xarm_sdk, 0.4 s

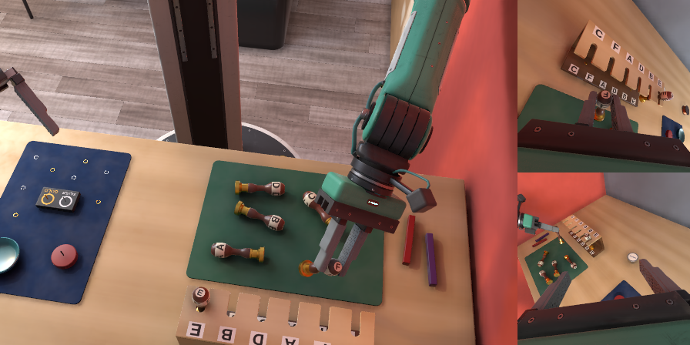R 385 -251 260, 66 52 -54, 61 -79 -1, 110. L 525 144 104, 57 -47 -68, -14 -86 48, 23. Base. Camera 815 -7 796, -55 9 -83, 16 99 0
right.set_servo_cartesian([385.2, -251.3, 260.3, -179.2, -57.3, 37.1])
right.set_gripper_position(850)
left.set_servo_cartesian([525.3, 143.9, 103.9, 144.3, -33.8, 12.3])
left.set_gripper_position(175)
base.move(0.0, 0.0, 0.0)

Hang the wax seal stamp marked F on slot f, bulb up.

right.set_servo_cartesian([385.2, -251.4, 260.2, -179.2, -57.3, 37.1])
left.set_servo_cartesian([533.4, 142.2, 109.1, 154.2, -48.1, -0.8])
left.set_gripper_position(89)
